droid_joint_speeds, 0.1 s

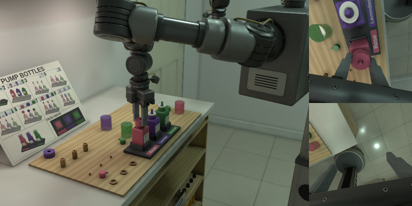R joints 130 39 -122 111 -75 27 156, 489 -311 298, 0 0 -100, 0 -100 0, 110. L joints 110 50 -123 126 -68 0 -121, 417 339 128, 0 0 -100, -97 23 0, 38. Torso joints 803. Base. Camera -285 1118 595, 59 -72 -36, -77 -63 0

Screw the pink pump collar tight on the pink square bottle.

[0.00, -0.01, 0.00, -0.01, 0.00, 0.01, 0.00, 0.00, -0.01, 0.00, 0.02, -0.01, -0.02, 0.00, -2.04, 0.74, -0.003, 0.000, 0.000, 0.00]
